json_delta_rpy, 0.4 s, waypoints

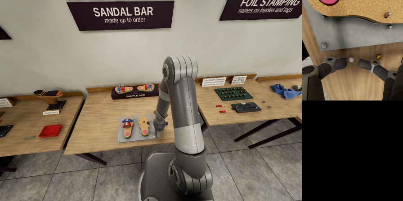R 403 82 833, 0 0 -100, 100 -8 0, 24, tips 0 -25 157, 30 123 158, 0 23 160, -30 124 157. Base. Camera 18 156 1701, 65 -1 -76, -1 -100 0

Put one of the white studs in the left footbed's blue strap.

{"arm": {"position": {"x": -0.3, "y": 0.1, "z": -3.9}, "rotation": {"roll": 0.0, "pitch": -0.1, "yaw": 0.0}, "grip": 0.11, "thumb": {"thumb_x": 0.0, "thumb_y": 4.5, "thumb_z": 0.0}, "index": {"index_x": 0.0, "index_y": 1.6, "index_z": -1.5}, "middle": {"middle_x": 0.0, "middle_y": -4.5, "middle_z": 0.0}, "ring": {"ring_x": 0.0, "ring_y": -0.4, "ring_z": 0.5}}}
